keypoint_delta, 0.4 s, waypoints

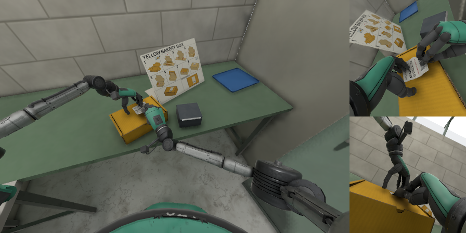R -149 457 421, -53 47 70, -18 -87 45, 0, tips 14 45 123, 21 52 126, 4 56 125, -11 46 119, -27 47 109. L -210 466 457, 4 100 -6, -67 -2 -74, 60, tips 15 -9 124, 21 -84 125, 4 -84 125, -12 -85 122, -27 -84 111. Base. Head 4 46. Camera 568, 0 76 65, 100 0 0

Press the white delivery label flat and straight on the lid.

R499501501501502498501502499t511533481i497470483m501481488l501500500 L500516499497500498503500506t500500500i500500500m500500500r500500500l499497498 B500500500 E499500
